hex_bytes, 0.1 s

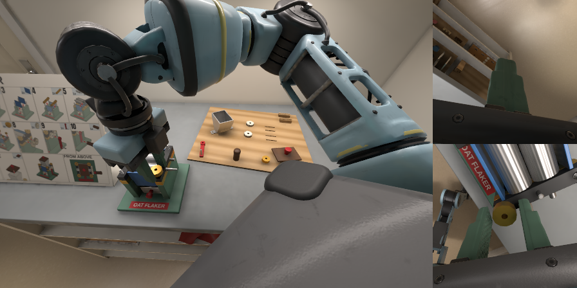R -131 255 186, 0 100 1, 28 -1 96, 32. L -433 139 -141, 0 100 0, -89 0 -45, 0. Base. Head -42 44. Camera 387, 0 69 72, 100 0 0

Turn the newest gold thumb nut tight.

8058077F980380B569B60800800800800800800FF7800800800800800
